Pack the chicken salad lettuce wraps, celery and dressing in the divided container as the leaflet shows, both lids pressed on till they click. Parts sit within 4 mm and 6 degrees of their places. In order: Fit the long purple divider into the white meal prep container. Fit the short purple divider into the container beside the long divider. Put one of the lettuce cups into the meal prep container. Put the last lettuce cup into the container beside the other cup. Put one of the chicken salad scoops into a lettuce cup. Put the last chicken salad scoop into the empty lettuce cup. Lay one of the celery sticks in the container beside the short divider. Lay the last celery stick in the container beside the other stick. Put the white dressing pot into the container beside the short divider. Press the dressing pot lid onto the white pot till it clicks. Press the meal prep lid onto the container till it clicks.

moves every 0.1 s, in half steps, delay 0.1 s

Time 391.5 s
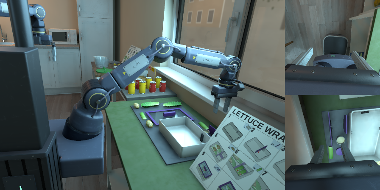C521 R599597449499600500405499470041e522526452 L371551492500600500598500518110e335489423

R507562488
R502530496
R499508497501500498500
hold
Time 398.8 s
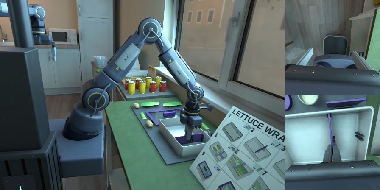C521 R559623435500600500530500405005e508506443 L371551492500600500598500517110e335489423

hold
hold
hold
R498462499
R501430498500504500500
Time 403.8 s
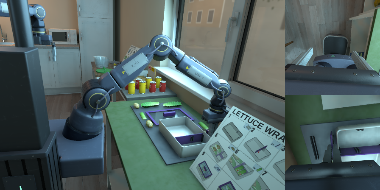C521 R587616434500600500405500470003e520522451 L371551492500600500598500517110e335489423

R472424489
R445448479
R425474471
R420496468500498500500
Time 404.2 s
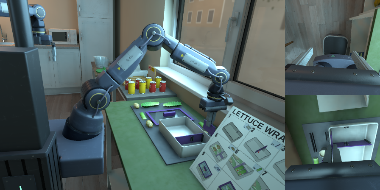C521 R580603432500600500405500470003e512512449 L371551492500600500598500518110e335489423

R436514475
R461522484
R483516493
hold
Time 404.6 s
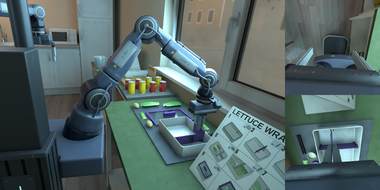C521 R568606427500600500405500469003e505505446 L371551492500600500598500518110e335489423

hold
hold
R499508497
R499518497
R499516497
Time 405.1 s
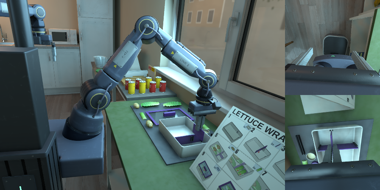C521 R568607427500600500405500469003e506505446 L371551492500600500598500517110e335489423

R500510496
R500514496
R499520497
R498526499
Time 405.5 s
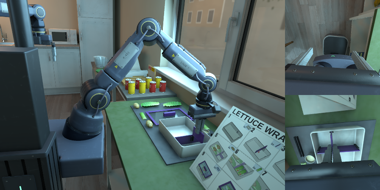C521 R568610426500600500405500469003e507507447 L371551492500600500598500517110e335489423

R496530498
R498536499
R498536499
R498528499
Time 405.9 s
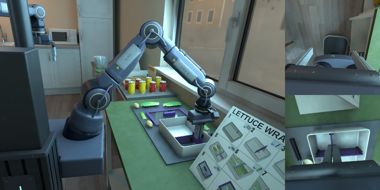C521 R568617426500600500405500469003e511510448 L371551492500600500598500517110e335489423

R498518499
R498508499
hold
hold
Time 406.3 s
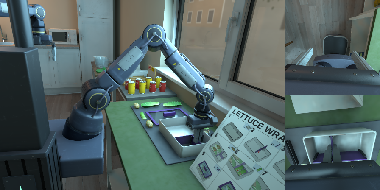C521 R568622427500600500405500469003e513512448 L371551492500600500598500517110e335489423

R498500499500500500517
hold
hold
hold
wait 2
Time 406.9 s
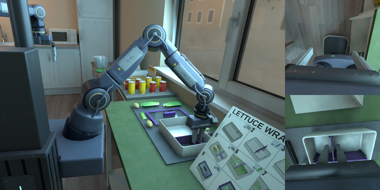C521 R568622427500600500405500469020e513513448 L371551492500600500598500517110e335489423

hold
hold
R498464499
R497434505500498500500
R486434538501484498500
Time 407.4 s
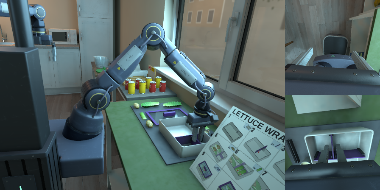C521 R568617427500600500405500469020e512511448 L372551492500600500598500517110e335489423

R475452575500470500540
R465474606500458500540
R461492618500452500540
R458498623500450500540
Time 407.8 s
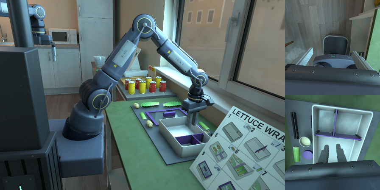C521 R563609444500600500415500447022e502503449 L371551492500600500598500518110e335489423

R459498621500450500537
R459498621500452500500
R459498621500452500500
R459498626500450500500
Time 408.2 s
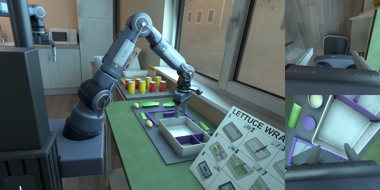C521 R554609471500600500440500420067e497501452 L371551492500600500598500517110e335489423

R460498624502450501500
R458498623502448501500
R459498621500450500500e503520540
R460498624500450500500
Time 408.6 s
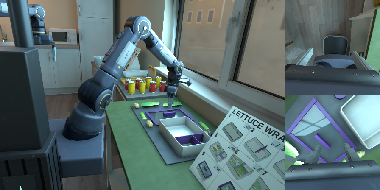C521 R546609498500600500474500403067e495503459 L371551492500600500598500517110e335489423

R459498621502450501500
R459498621502450501500
R458500623500450500500
R461508618501452498500
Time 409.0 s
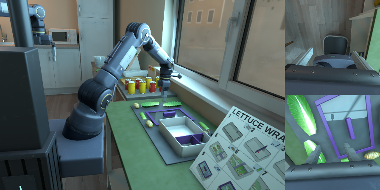C521 R538609525500600500511500401067e496509470 L371551492500600500598500518110e335489423

R464518604503458499500
R476532569502472501500
R487540536500486500500
R495528513501494498500
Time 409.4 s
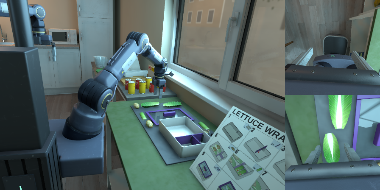C521 R532614544500600499536500407067e496520483 L371551492500600500598500518110e335489423

R497508501503498499500
hold
hold
hold
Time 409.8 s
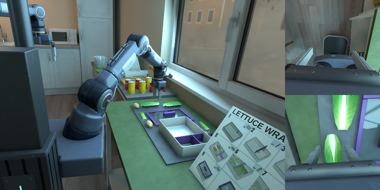C521 R532617545500600500538500407067e496522485 L371551492500600500598500518110e335489422

hold
R498518499
R498538499500502500500
R498548499
R500546500500500500497
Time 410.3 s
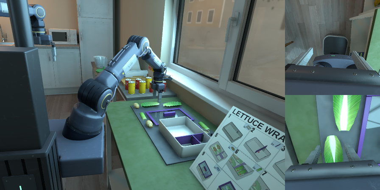C521 R532622545500600500537500407067e496524486 L371551492500600500598500518110e335489423

R500536500
R499524497
R499512497
R497506496
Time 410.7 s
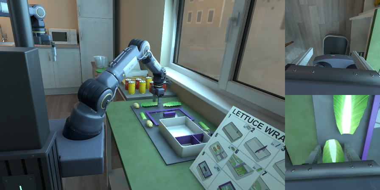C521 R532630545500600500537500407063e498529488 L371551492500600500598500517110e335489423

R498502499500500500497
hold
R498498499500500500497
hold
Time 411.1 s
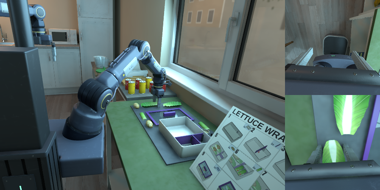C521 R532631545500600500537500407057e498529489 L371551492500600500598500518110e335489423

R499498497501500498497
hold
R499496497500500500497
hold
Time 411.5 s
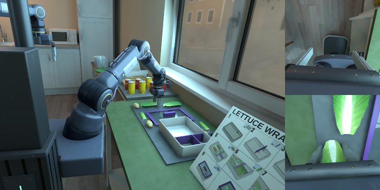C521 R532631545500600500537500407054e498529489 L371551492500600500598500518110e335489423

hold
R498498499500500500497
hold
R498486499
R497462496
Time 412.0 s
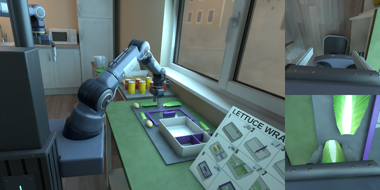C521 R532631545500600500537500407052e498529489 L371551492500600500598500518110e335489423

R499436497
R499416497500500500497
R507418479500490500500
R519432444500470500500
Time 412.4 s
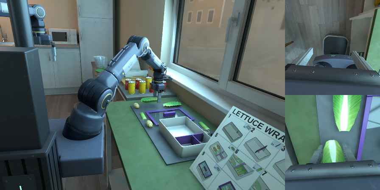C521 R532619545500600500537500407052e496524486 L371551492500600500598500518110e335489423

R531456410500452500500
R539480389500440500500
R541494381500434500500
R543498378500432500500
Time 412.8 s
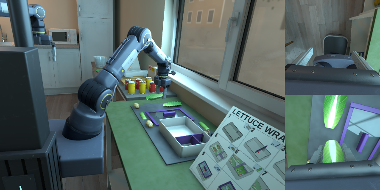C521 R538610529500600500564500423051e498513473 L371551492500600500598500517110e335489423

R543498378500432500500
R541498381498434499500
R543498378498432499500
R543496378499432502500
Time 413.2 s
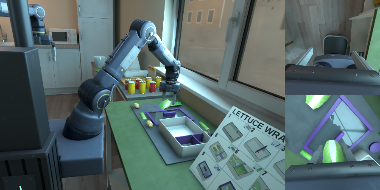C521 R547610503500600500593500463051e501506458 L371551492500600500598500518110e335489423

R541498381499434502500
R540502383500434500500
R533508402498444499500
R523518428498460499500
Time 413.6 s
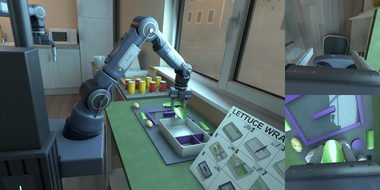C521 R556610478500600500599500511051e503503447 L371551492500600500598500518110e335489423

R513520459500478500500
R505510482501490498500
R500500496
hold
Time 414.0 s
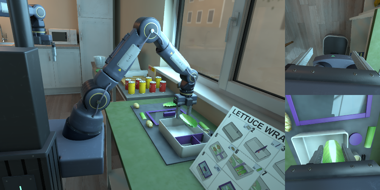C521 R560614468500600500595500531051e505504445 L371551492500600500598500518110e335489423

hold
R498520499
R498542499
R499556497
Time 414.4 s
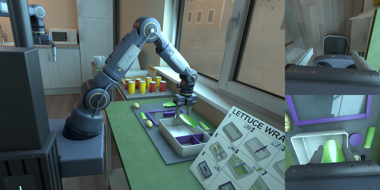C521 R560615468501600500595500531051e505505445 L371551492500600500598500518110e335489423

R499556497500500500500
R499546497
R500530500
R500516500
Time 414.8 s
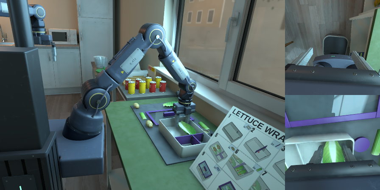C521 R560627468500600500595500531051e511510448 L371551492500600500598500517110e335489423

R500508500500500500504
hold
hold
hold
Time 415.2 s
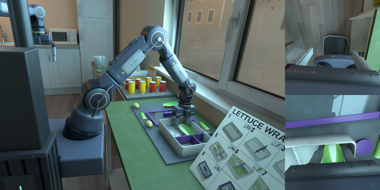C521 R560629468500600500595500531051e512512448 L371551492500600500598500518110e335489423

hold
hold
R499476497
R499450497
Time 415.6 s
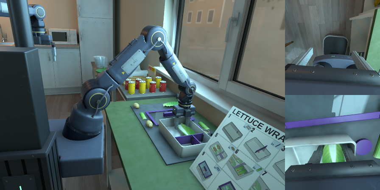C521 R560629468500600499595500531055e512512448 L371551492500600500598500518110e335489423

R498426499
R497416505500496500500
R494430536500476500500
R490448572500452500511
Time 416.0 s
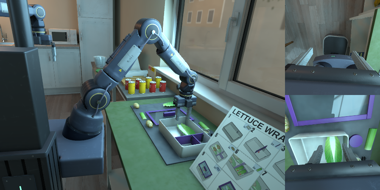C521 R560614469500600500594500534055e506505446 L371551492500600500598500518110e335489423

R486474602500434500500
R482492613500428500500e518522526
R480498621500422500500
R481498619500422500500
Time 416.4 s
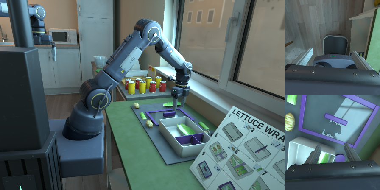C521 R557609492500600499567500574066e506506449 L371551492500600500598500517110e335489423

R480498621502422501500
R481498619502422501500
R481498619503422499500
R481500619501424498500
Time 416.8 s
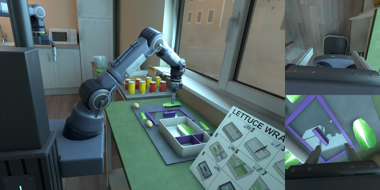C521 R554609518500600500514501599066e511515459 L371551492500600500598500517110e335489423

R483508607501430498500
R484520596502436501500
R490534565502456501500
R493540535501478498500
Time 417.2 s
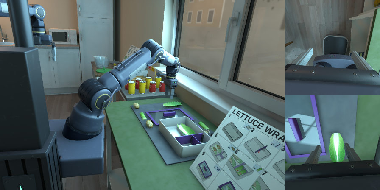C521 R550612540499600500465500594066e513529473 L371551492500600500598500518110e335489423

R499524511501492498500
hold
R499498497
hold
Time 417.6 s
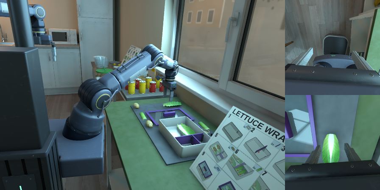C521 R550617543500600500459500591066e514535478 L371551492500600500598500517110e335489422

hold
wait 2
R498498495
hold
hold
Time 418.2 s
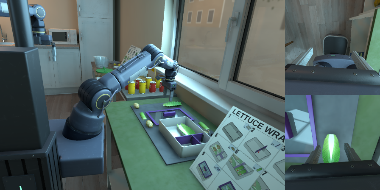C521 R550617543500600500460500591066e514535477 L371551492500600500598500518110e335489423

hold
R498516495500510500500
R499536490500520500500
R499548490500518500500
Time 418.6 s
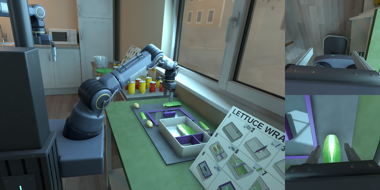C521 R550620542500600500464500593066e514535477 L371551492500600500598500518110e335489423

R498546495501508498497
R497538496
R499526497
R500512500
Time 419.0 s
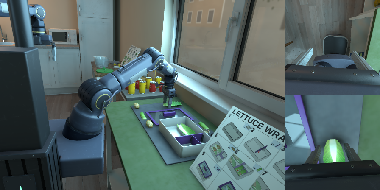C521 R550629541500600500470500595066e515538478 L371551492500600500598500517110e335489423

R498506499
hold
hold
hold
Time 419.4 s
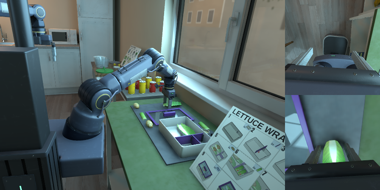C521 R550631542500600500470500595063e515540479 L371551492500600500598500518110e335489423

R499498497502502501497
hold
R499496497500500500497
R498496499
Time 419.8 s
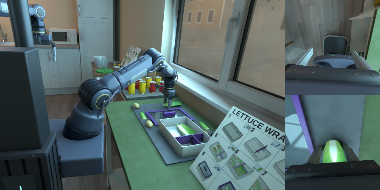C521 R550631541500600500471500596057e516540479 L371551492500600500598500518110e335489423

R498498499500500500497
hold
R499498497500500500497
hold
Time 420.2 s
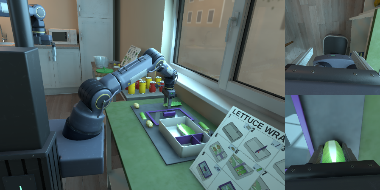C521 R550631542500600500470500596053e516540479 L371551492500600500598500518110e335489423

hold
R498496499500500500497
hold
hold
R499474497
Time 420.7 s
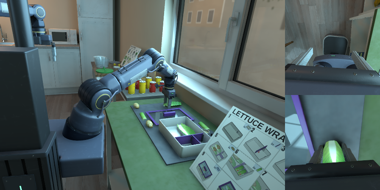C521 R550631542500600500470500595052e515540479 L371551492500600500598500518110e335489423

R499448497
R498424499501500498497
R498414492500502500500
R496424461500520500500
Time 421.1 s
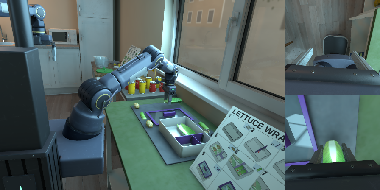C521 R550622542500600500470500595051e514535477 L371551492500600500598500518110e335489423

R493448425500542500500
R490470397500558500500
R487486381500566500500
R486496374500570500500
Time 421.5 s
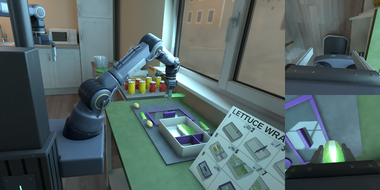C521 R549610528500600500496500600051e511520466 L371551492500600500598500517110e335489423

R488498375499570502500
R488498375499570502500
R488498375499570502500
R486498374500570500500
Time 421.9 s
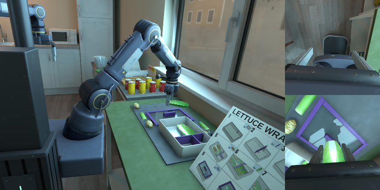C521 R546610502500600500547500588051e504506452 L371551492500600500598500518110e335489423

R486498374500570500500
R487500377500570500500
R488504387499564502500
R491512416499548502500
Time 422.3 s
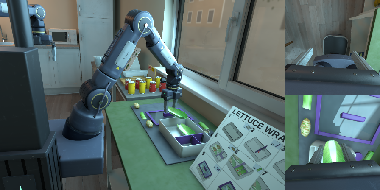C521 R543610475500600501585499553051e496498442 L371551492500600500598500518110e335489423

R494520444500530500500
R497516471500514500500
R499504490
hold
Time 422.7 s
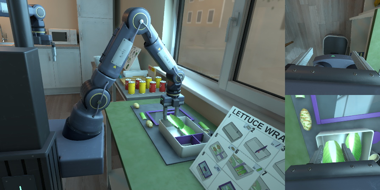C521 R542613463500600501596500530051e494497440 L371551492500600500598500518110e335489423

hold
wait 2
R500500500
hold
hold
